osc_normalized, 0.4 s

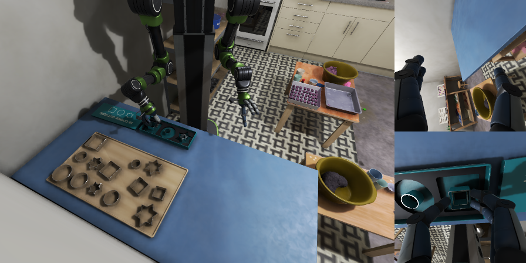R 356 -247 838, 0 0 -100, -43 -90 0, 36, tips 0 -27 145, 12 26 147, -12 26 147. L 421 274 941, 94 14 -32, -31 -5 -95, 126, tips 0 75 145, 12 -74 147, -12 -74 147. Base. Camera 1058 -22 1612, -64 3 -77, 3 100 1

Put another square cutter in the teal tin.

[-0.001, -0.002, -0.015, 0.000, 0.000, 0.000, 0.40, 0.000, -0.060, 0.011, 0.000, 0.050, 0.007, 0.000, 0.050, 0.007, 0.000, 0.000, 0.000, 0.000, 0.000, 0.000, -1.00, 0.000, 0.000, 0.000, 0.000, 0.000, 0.000, 0.000, 0.000, 0.000, 0.000, 0.000, 0.000]
